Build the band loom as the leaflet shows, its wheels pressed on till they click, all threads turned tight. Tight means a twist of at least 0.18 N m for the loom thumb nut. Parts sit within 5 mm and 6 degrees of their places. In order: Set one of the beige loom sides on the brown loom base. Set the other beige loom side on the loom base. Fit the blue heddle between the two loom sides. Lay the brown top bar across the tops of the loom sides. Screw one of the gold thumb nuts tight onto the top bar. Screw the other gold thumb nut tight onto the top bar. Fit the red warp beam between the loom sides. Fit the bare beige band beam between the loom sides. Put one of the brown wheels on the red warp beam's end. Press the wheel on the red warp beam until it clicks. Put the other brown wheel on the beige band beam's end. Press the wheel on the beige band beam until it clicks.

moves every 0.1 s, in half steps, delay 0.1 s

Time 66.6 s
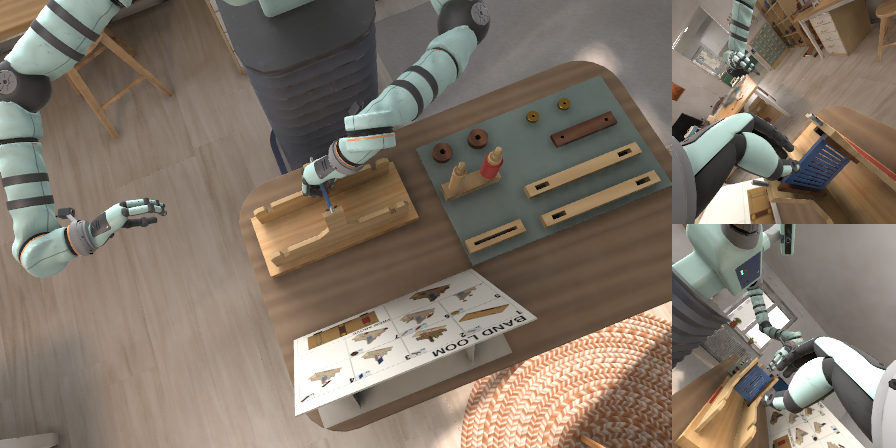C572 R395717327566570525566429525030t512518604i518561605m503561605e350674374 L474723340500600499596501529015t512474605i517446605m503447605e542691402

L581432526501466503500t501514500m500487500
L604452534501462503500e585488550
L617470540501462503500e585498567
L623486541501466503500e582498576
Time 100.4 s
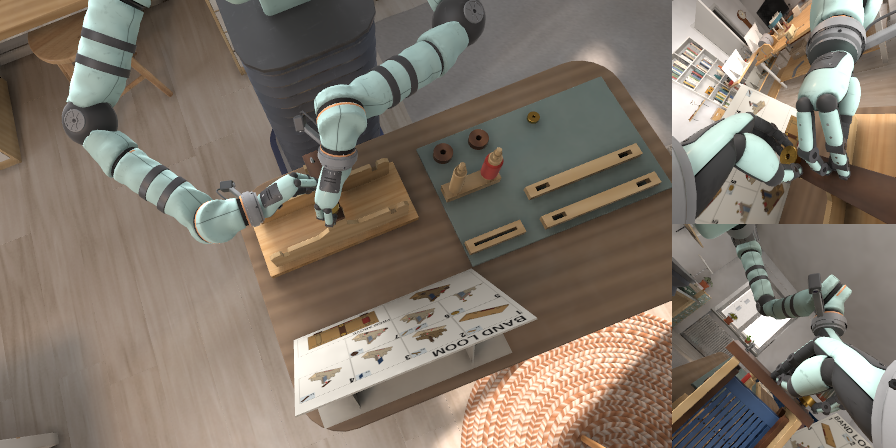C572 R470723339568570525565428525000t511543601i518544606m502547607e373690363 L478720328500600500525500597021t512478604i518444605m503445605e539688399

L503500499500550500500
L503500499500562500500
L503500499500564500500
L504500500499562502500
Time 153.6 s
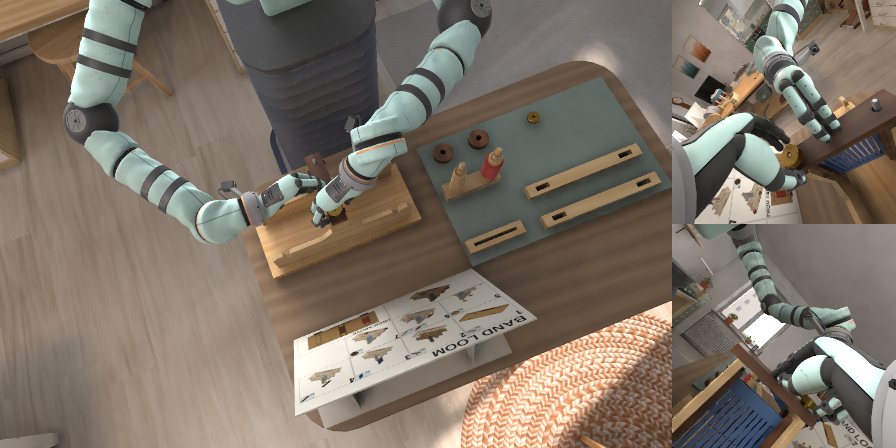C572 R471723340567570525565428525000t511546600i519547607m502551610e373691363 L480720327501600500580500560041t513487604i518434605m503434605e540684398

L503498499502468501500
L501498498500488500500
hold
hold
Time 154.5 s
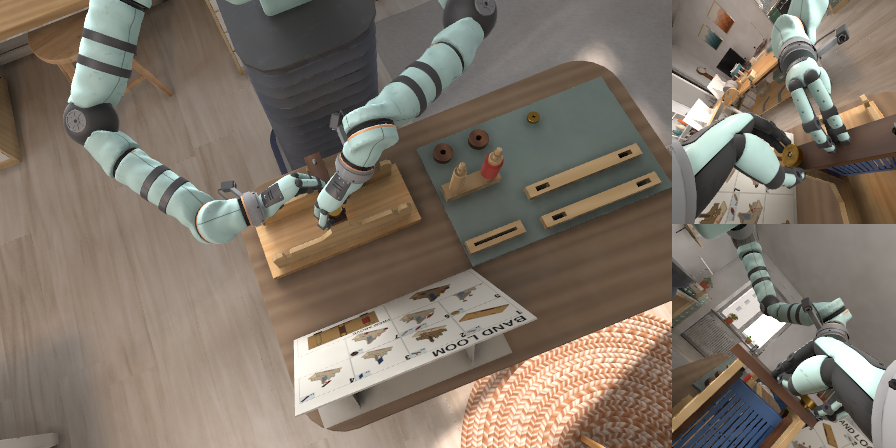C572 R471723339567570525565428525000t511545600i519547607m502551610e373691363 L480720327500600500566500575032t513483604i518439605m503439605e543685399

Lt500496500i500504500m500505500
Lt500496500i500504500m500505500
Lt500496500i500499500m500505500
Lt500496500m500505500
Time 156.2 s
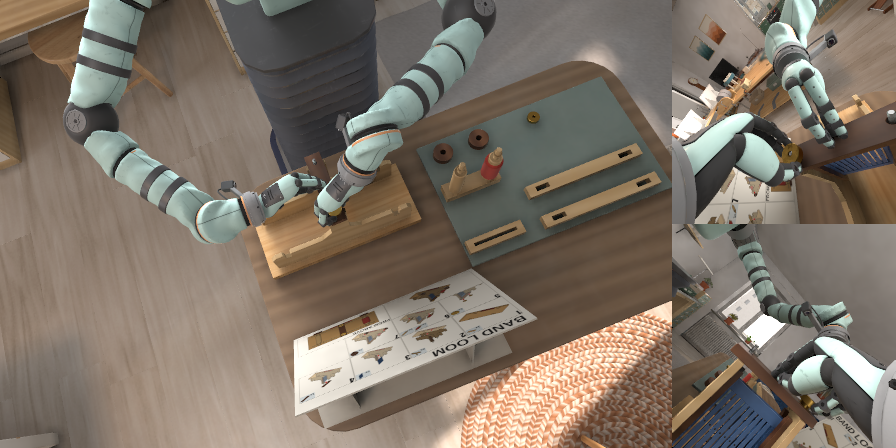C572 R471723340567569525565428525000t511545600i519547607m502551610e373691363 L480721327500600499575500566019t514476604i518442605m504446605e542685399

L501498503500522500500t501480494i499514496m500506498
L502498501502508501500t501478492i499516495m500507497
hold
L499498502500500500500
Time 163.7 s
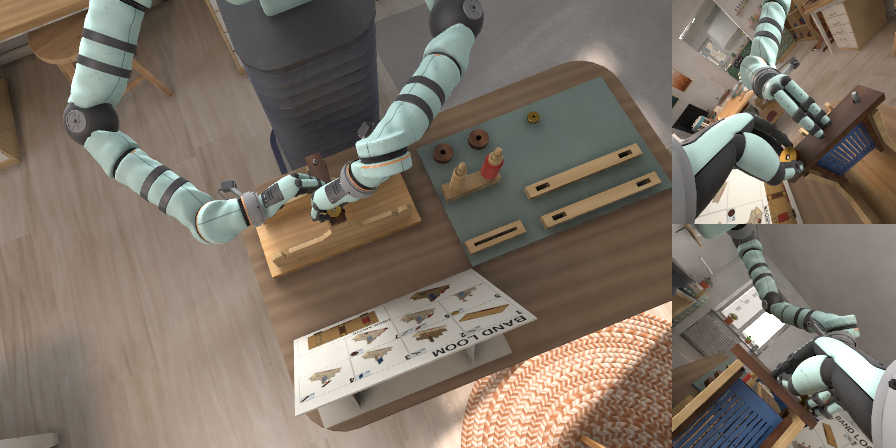C572 R471723339567569525565428525000t511545600i519547607m502551610e373691363 L479720327499600500594501534019t516476604i518445605m503445605e536683396

hold
hold
L503498499500516500500t497472488m501512495
L503498499500530500500
L503498499500522500500
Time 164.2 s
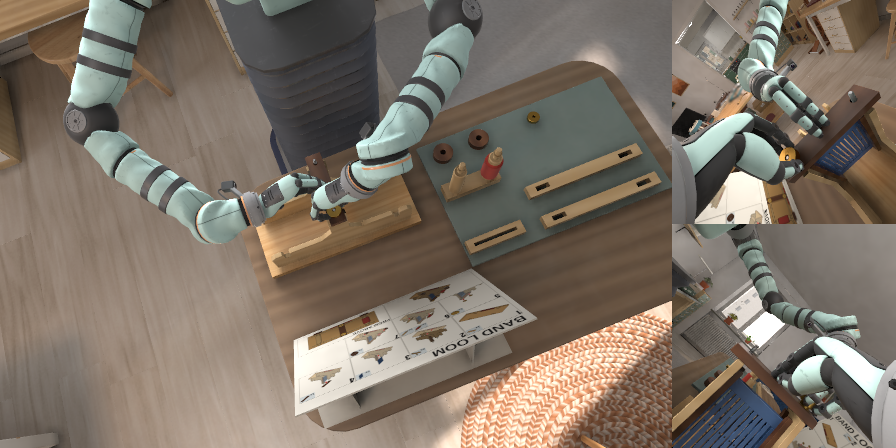C572 R471723339567570525565428525000t511545600i519547607m502551610e373691363 L479720327499600500596501528017t516475604i520447605m502445605e535682396

hold
hold
L502498501501518498500t494473488m502513494
L503498499501532498500
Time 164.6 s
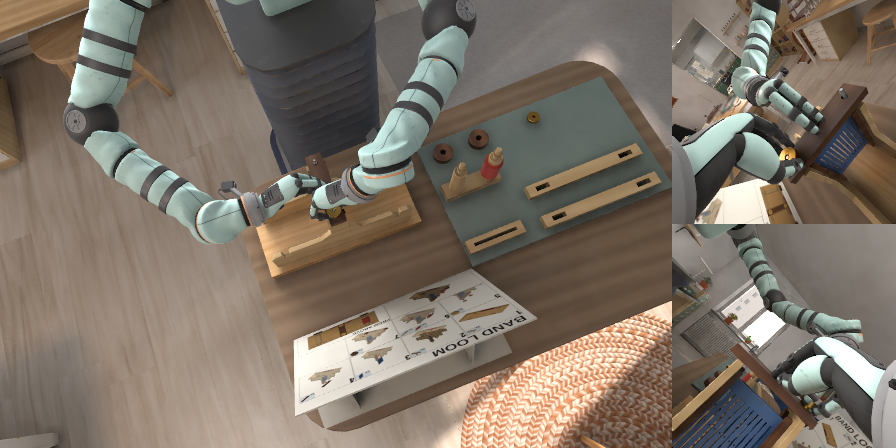C572 R471723339567569525565428525000t511545600i519547607m502551610e373691363 L479720327499600500598501520016t517475604i520447605m502445605e533681395

L503498499500524500500
Lt491474488m503513494
hold
hold
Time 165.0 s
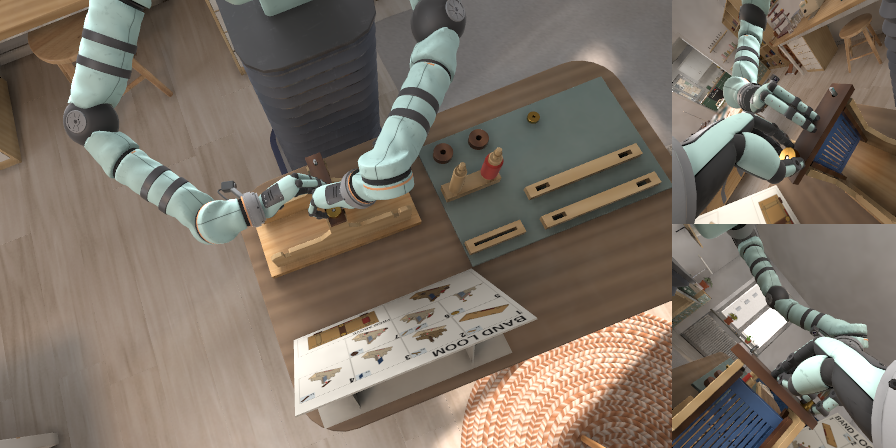C572 R471723339568569525565428525000t511545600i519547607m502551610e373691363 L479720327499600500600501504016t519474604i519447605m502445605e528679393

L504498498498518499500
L505496496498530499500t492475488i498513495
L502496497500522500500
Li498511495m500516493
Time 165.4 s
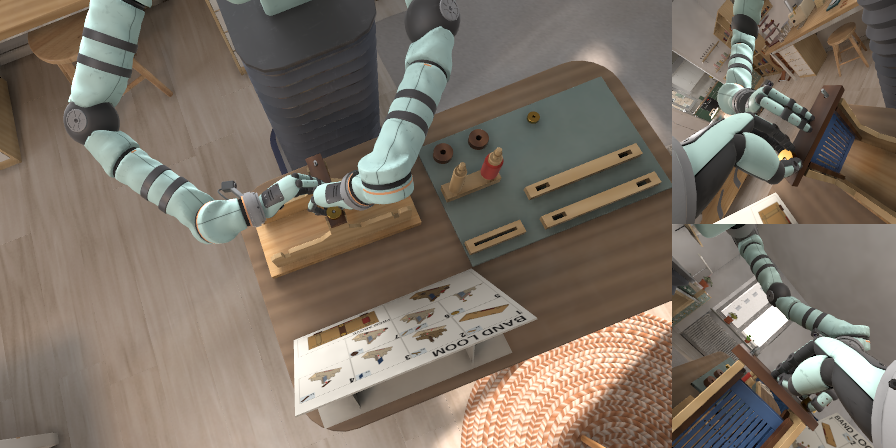C572 R471723339567570524565428525000t510545600i518546607m502551609e373691363 L480720328500600500600500493013t516472603i519451603m504443606e524676392

hold
hold
L502498501500500500500t491478489m502517492
hold
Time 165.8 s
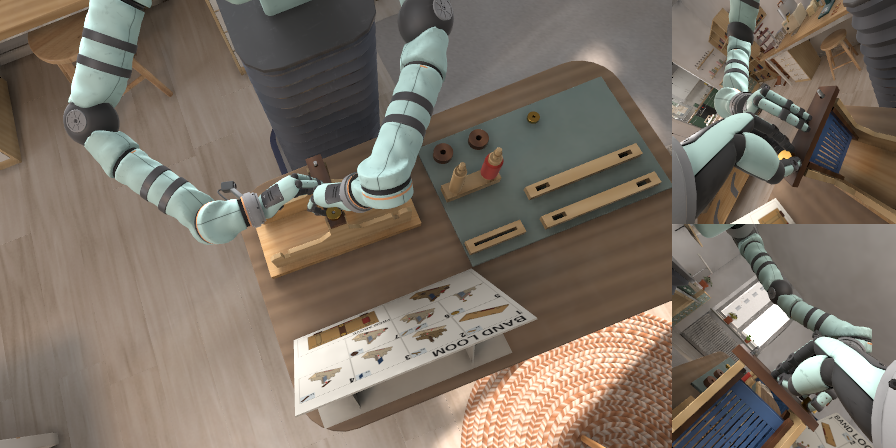C572 R471723339568570524565428525000t510545600i518546607m502551609e373691363 L479721328499600500599501489011t516471603i518452603m502443606e523675391

hold
L500496496t493481491i500503499m499516493
Lt495479491i500500501m498518493
Lt495481492i500505498m499517493
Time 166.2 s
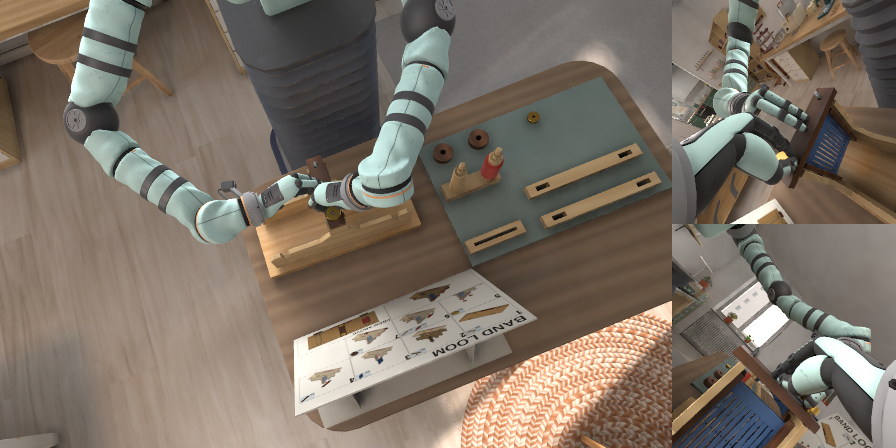C572 R471723339568570524565428525000t510545601i518545606m502550609e373691363 L480721328499600500599501489005t513469602i517460600m506444605e523676391

Li499507498m500519493
Lt496489496i500504498m500512496
L502496494498500499500t499499499i500498500m499502499
Lt500502499i501495501m499499499
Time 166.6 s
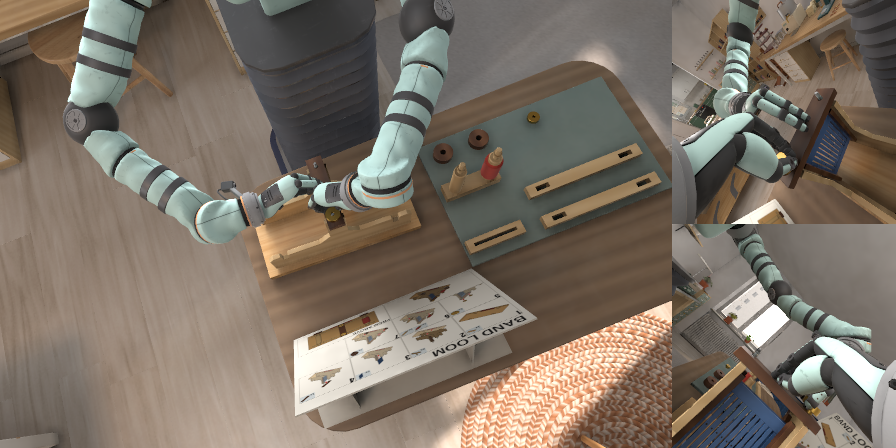C572 R471723339568570524565428525000t510545601i518545606m502550609e373691363 L480721328499600500599501489002t513468602i517462600m505444606e523676391

L500498496497500501500t499502499i501494501m500499499
Lt498503500i501494502m500499500
Lt498503500i500494502m500499500
L501494498t498511501i501485504m499494499
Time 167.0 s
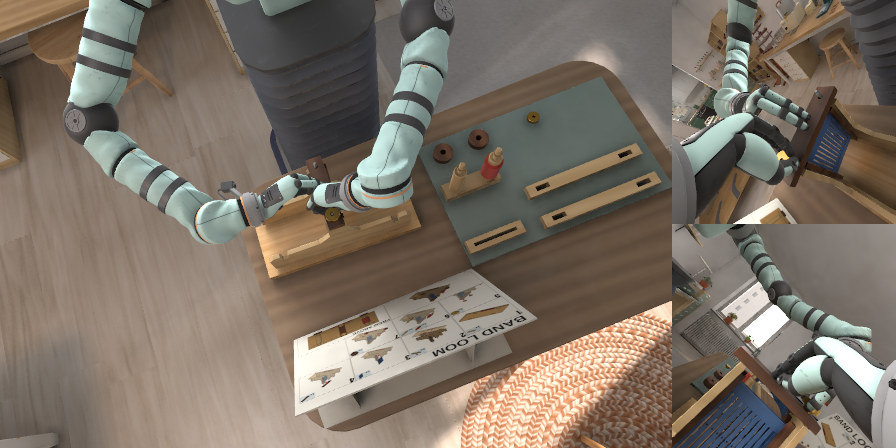C572 R471723339568570525565428525000t510545601i518545606m502549609e373691363 L480721327499600498599500488009t514471602i518459600m505440606e523676391

L501488498503498499500t498519502i501474505m499488499
L499484497503490499500t499518502i500468504m499487499
L499484497503474499500t500511501i499471501m499494500
L502486501500456500500t501504500i499493500m500501500
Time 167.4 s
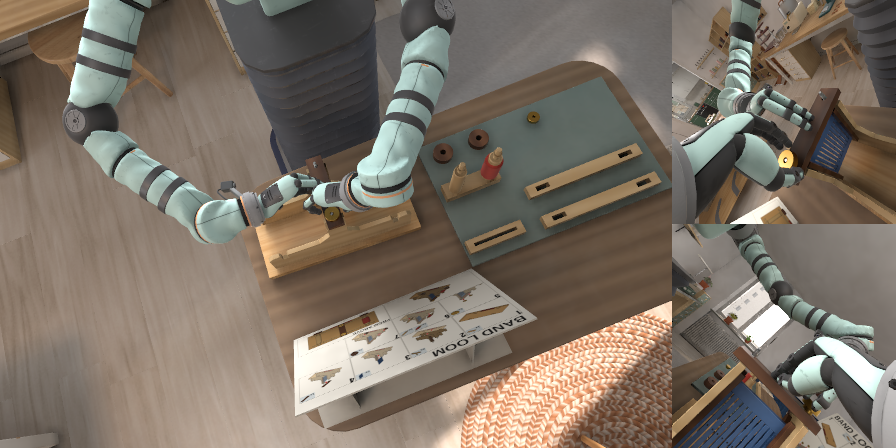C572 R471723339568569525565428525000t510545601i518545606m502549609e373691363 L480719327500600500600500492040t512486604i519436605m504430605e524675391

L502492501499442502500t501500500i500504500m500504500
L503496499499436502500
L501496498502434501500m500502500
L500496500502440501500
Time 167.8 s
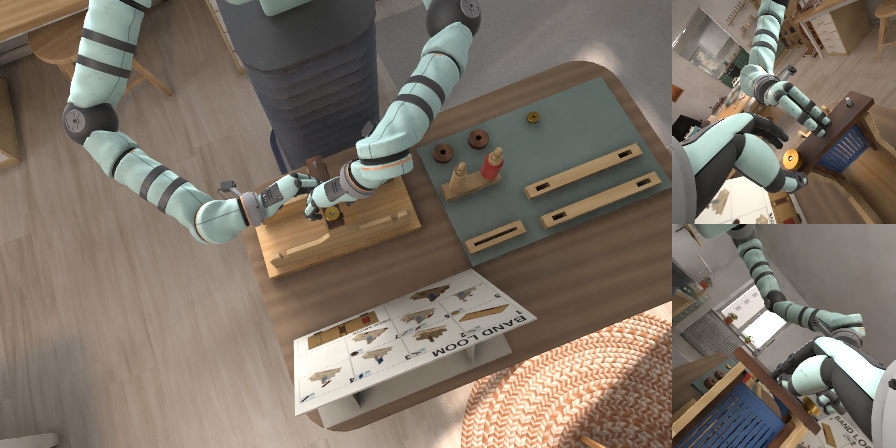C572 R471723339568569525565428525000t511544601i518545606m502549609e373691363 L480717327500600499595500532047t513489604i518430605m503431605e536681395

L500496500499452502500i500501500
L501496498499468502500
L503498499500486500500
hold
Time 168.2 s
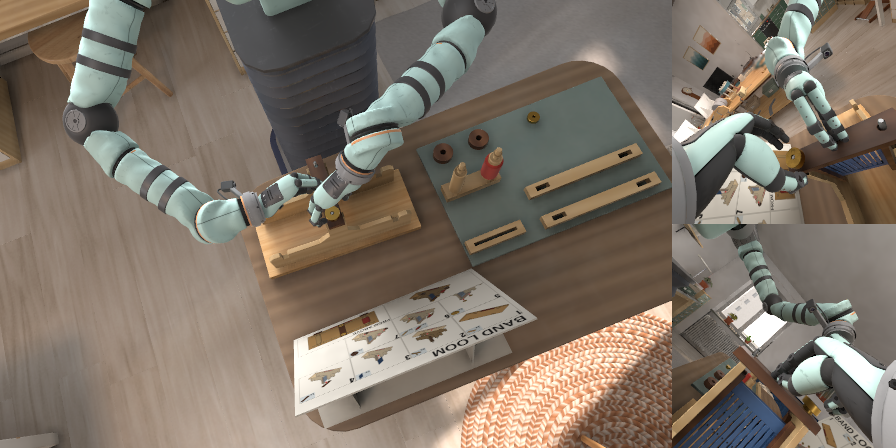C572 R471723339568569525565428525000t511545601i518545606m502549609e373691363 L479716326500600499576500565045t513489604i518432605m503432605e542682398

hold
hold
Lt500502501i499498501m500502499
Lt500507501i498492501m500514493
Lt500515500i497485500m501527479
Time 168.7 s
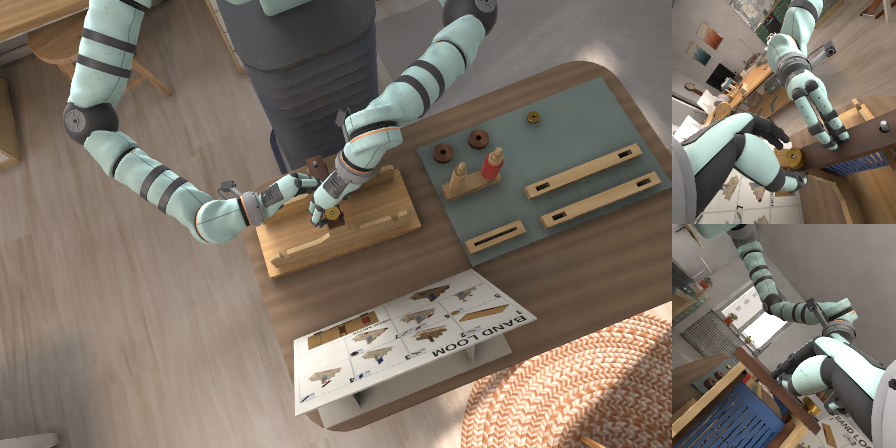C572 R471723339568569525565428525000t511545601i518545606m502549609e373691363 L480716326500600499576500565046t513490605i518430606m503433605e542682398

Lt500518499i496483498m501528466
Lt500515498i496487498m501518468
Li498493498
Li499497499m501502490
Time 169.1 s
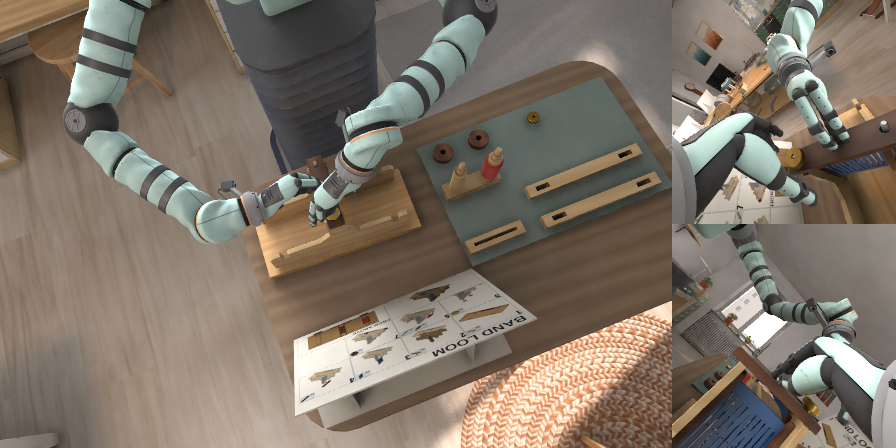C572 R471723339568569525565428525000t511545601i518545606m502549609e373691363 L480716326500600499576500565058t513508604i513412604m504463570e542682398

Lm500501495
Rt502496501i499493498 Lm500500496
Ri499492497
Rt503496502
hold
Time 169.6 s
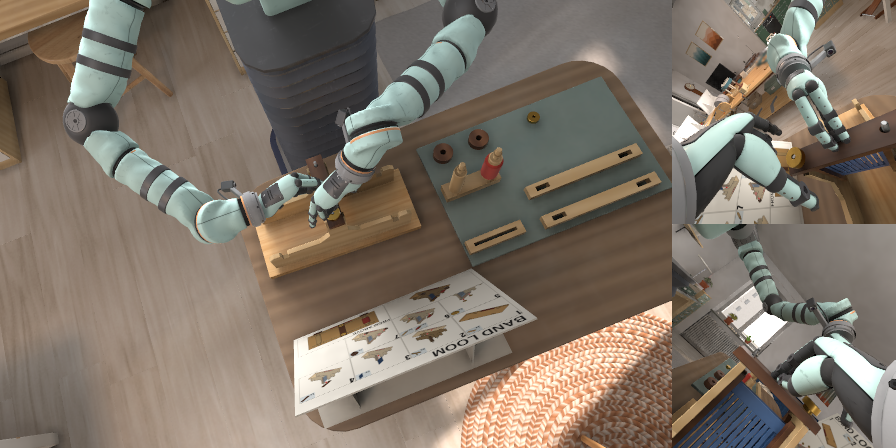C572 R471723339568569525565428525000t511544600i519545606m502549609e373691363 L480716326500600499576500565061t513510603i513411604m505463562e542682398

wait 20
L501500498t500491502i500510502
L499502497t500486502i500515502
L499504497502502501500t500484501i500516501
L499504497i500512500
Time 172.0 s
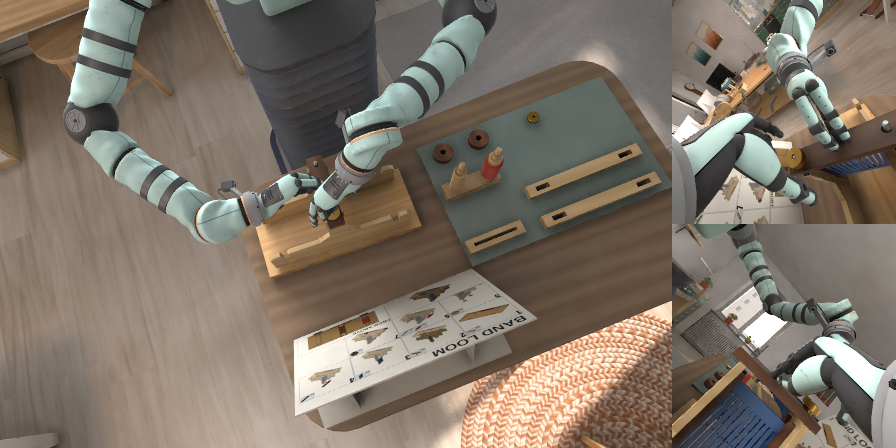C572 R471723339567569525565428525000t511545601i519545606m502550609e373691363 L479717326500600500576500565050t513504605i513419605m505463562e542682398

L499504494500502500500t500491500i500511500
L499504494500504500500t500490500i500505500
L499504497t500495500i500505500
L501504498i500504500
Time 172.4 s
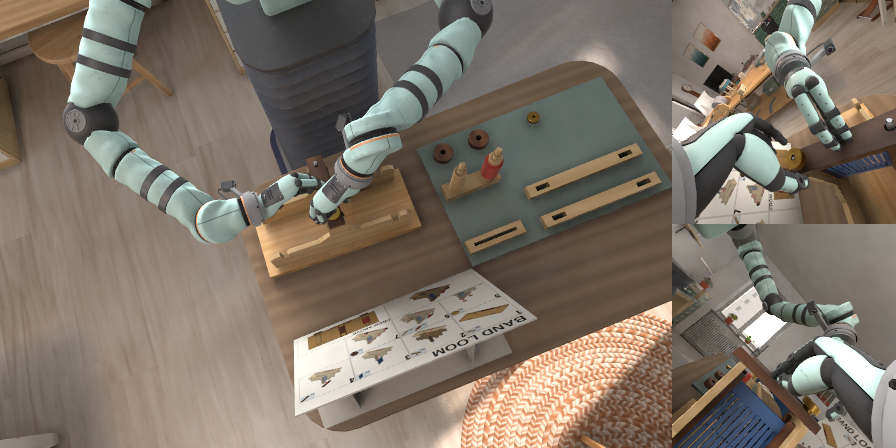C572 R471723339567569525565428525000t511545601i519545606m502550609e373691363 L479718325500600500577500564030t513491605i513433605m505463562e540682397

L503506499t500498500
L502506501i500503500
L500504500t501487498i501513498m500500498
L500504500t500498500i500502500m500501500
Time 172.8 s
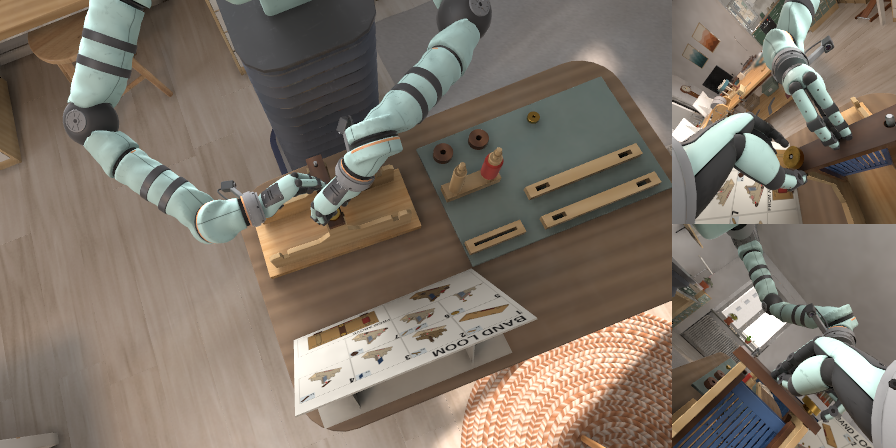C572 R471723339567569525565428525000t511545601i519545606m502550609e373691363 L479720325500600500577500563024t513487605i513436605m505463562e540683397

Li500498500m500500501
L503502499i499494500m500500501
Li499496500
hold
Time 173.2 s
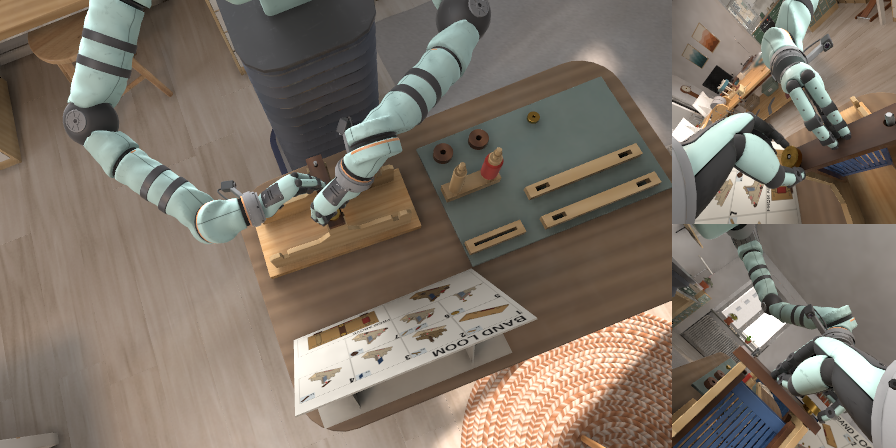C572 R471723339567569525565428525000t511545601i519545606m502550609e373691363 L479720325500600500577500563021t513484605i513438605m505464562e539683397

hold
Lt500495499i500502500
Lt500493500i500505500
hold
Li500504500
